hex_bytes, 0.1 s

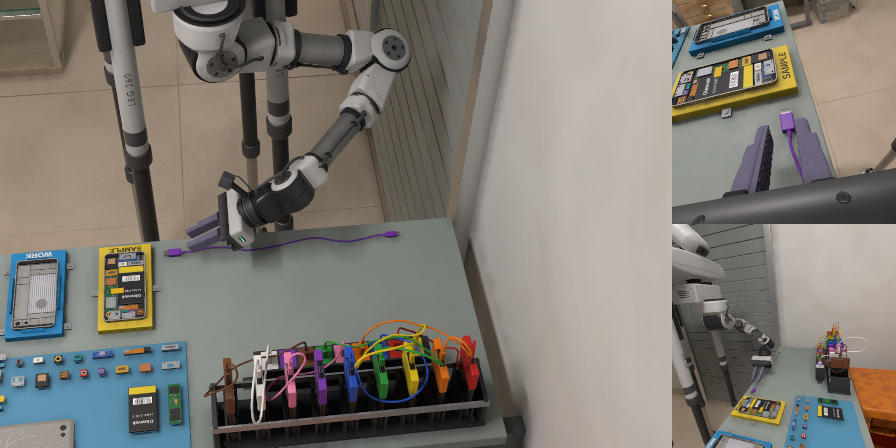R -233 1580 1270, -85 52 -11, -12 1 99, 23. Base. Camera 1624, 2 77 64, 100 -3 0

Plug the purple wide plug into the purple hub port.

809801875800800800CB2800800800
